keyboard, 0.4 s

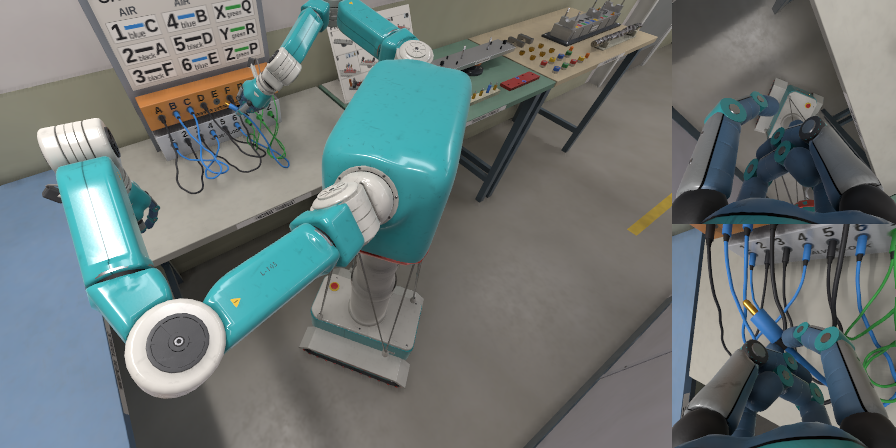R -280 548 872, -71 69 16, 67 72 -14, 0, tips 0 18 95, 7 0 121, 0 -16 67, -9 0 121. L -360 481 369, -15 98 14, -75 -21 63, 0, tips 0 -18 95, 15 0 123, 0 16 67, -15 0 123. Base. Camera 1597, 1 78 62, 100 -1 0

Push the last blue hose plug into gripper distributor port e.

R> a28 f8 w18 k1 e21 l3
